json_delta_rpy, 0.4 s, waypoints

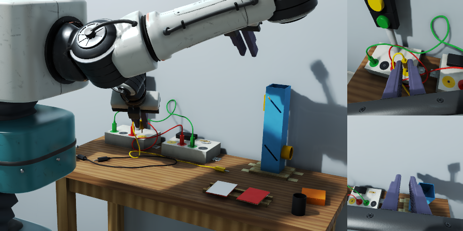R 588 -310 326, 77 -2 -64, -3 -100 0, 20. L 601 13 82, 71 29 -65, 37 -93 -1, 13. Base. Camera -644 -724 493, 86 44 -26, 46 -89 2

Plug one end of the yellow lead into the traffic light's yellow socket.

{"right": {"position": {"x": 0.2, "y": 0.1, "z": 0.2}, "rotation": {"roll": 0.0, "pitch": -0.1, "yaw": 0.0}}, "left": {"position": {"x": -1.3, "y": -1.0, "z": -4.7}, "grip": 0.00}, "base": {"forward": -0.1, "left": 0.0, "turn_left": 0.0}}
